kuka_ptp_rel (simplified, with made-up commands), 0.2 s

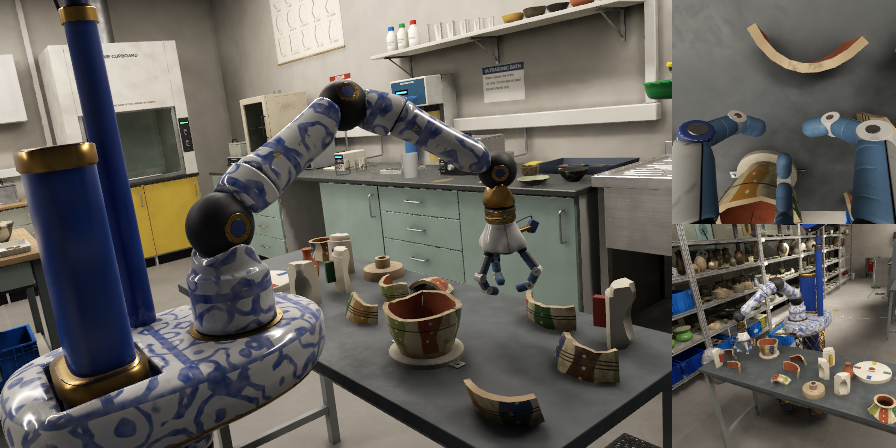R joints -9 55 -38 83 42 55 83, 595 -126 93, 4 4 -100, -56 -83 -5, 44, tips 0 -30 132, 26 15 132, -26 15 132. Torso joints 575. Base. Camera -279 -873 499, 53 82 -20, 82 -56 -13

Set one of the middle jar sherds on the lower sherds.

PTP_REL {A1 -1.89, A2 4.28, A3 -5.03, A4 -4.58, A5 3.36, A6 3.31, A7 18.39}
GRIP(44.4)
